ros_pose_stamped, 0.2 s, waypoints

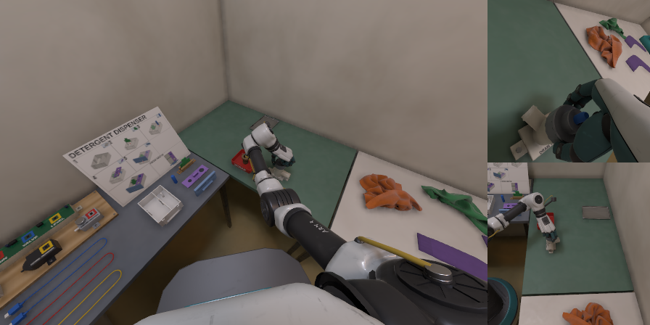R 547 -287 95, 1 0 -100, -23 -97 0, 49, tips 13 15 124, 23 79 125, 6 79 125, -10 43 56, -22 42 51. Base. Camera 70 -16 719, 63 -11 -77, -17 -98 0
pose: {position: {x: 0.5466, y: -0.2872, z: 0.0952}, orientation: {x: 0.993, y: -0.114, z: 0.003, w: 0.002}}
gripper: {position: 0.0492}
thumb: {thumb_x: 0.0131, thumb_y: 0.0145, thumb_z: 0.1243}
index: {index_x: 0.0233, index_y: 0.0788, index_z: 0.1254}
middle: {middle_x: 0.0060, middle_y: 0.0787, middle_z: 0.1252}
ring: {ring_x: -0.0100, ring_y: 0.0427, ring_z: 0.0559}
little: {little_x: -0.0221, little_y: 0.0419, little_z: 0.0508}
base: {forward: 0.0000, left: 0.0000, turn_left: 0.000}

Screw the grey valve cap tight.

pose: {position: {x: 0.5469, y: -0.2865, z: 0.0957}, orientation: {x: 0.989, y: -0.149, z: -0.002, w: 0.001}}
gripper: {position: 0.0633}
thumb: {thumb_x: 0.0147, thumb_y: 0.0059, thumb_z: 0.1243}
index: {index_x: 0.0234, index_y: 0.0882, index_z: 0.1255}
middle: {middle_x: 0.0061, middle_y: 0.0872, middle_z: 0.1248}
ring: {ring_x: -0.0100, ring_y: 0.0417, ring_z: 0.0579}
little: {little_x: -0.0212, little_y: 0.0409, little_z: 0.0518}
base: {forward: -0.0001, left: 0.0001, turn_left: 0.001}
